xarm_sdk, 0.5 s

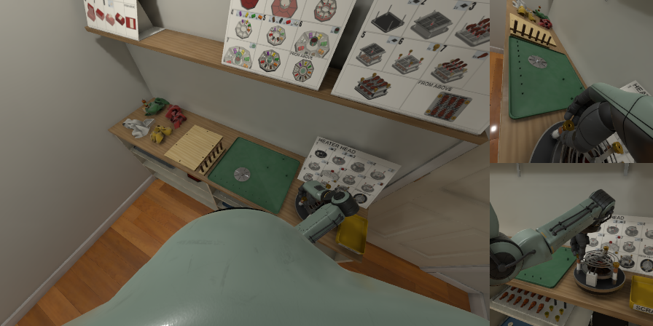R 389 -345 1011, 0 0 -100, 99 15 0, 22, tips 20 34 149, 31 75 150, 8 75 150, -14 51 68. Base. Camera 101 -7 1807, 56 -5 -83, -10 -100 0
arm.set_servo_cartesian([389.5, -344.8, 1011.0, -179.8, -0.2, 98.7])
arm.set_gripper_position(163)
arm.move_thumb(20.4, 33.8, 149.1)
arm.move_index(31.1, 74.7, 150.0)
arm.move_middle(8.1, 75.2, 150.2)
arm.move_ring(-13.7, 50.5, 68.1)
base.move(0.0, 0.0, 0.0)

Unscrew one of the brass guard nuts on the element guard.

arm.set_servo_cartesian([389.3, -344.2, 1011.0, -180.2, -0.1, 56.6])
arm.set_gripper_position(231)
arm.move_thumb(19.4, 31.0, 148.9)
arm.move_index(31.0, 80.9, 149.8)
arm.move_middle(8.1, 81.4, 149.3)
arm.move_ring(-13.6, 48.5, 78.1)
base.move(0.1, 0.0, 0.0)
